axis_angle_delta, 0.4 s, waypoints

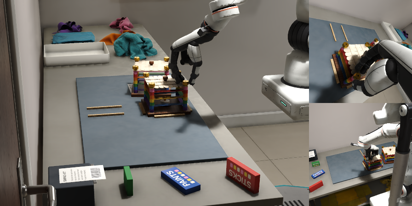R 531 32 143, -2 -1 -100, 67 -75 -1, 28, tips 21 42 177, 33 92 178, 9 92 178, -14 57 94, -30 56 85. Base. Camera 981 1706 711, -18 -92 -36, -98 20 0

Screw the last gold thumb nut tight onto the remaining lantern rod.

position: -0.2 0.0 0.1; rotation: 0.02 -0.01 1.00 31.8; gripper: 2.8; thumb: 0.0 0.0 0.0; index: 0.0 0.1 0.0; middle: 0.0 0.1 0.0; ring: 0.0 0.0 0.0; little: 0.0 0.0 0.0
base: 0.0 0.0 0.0
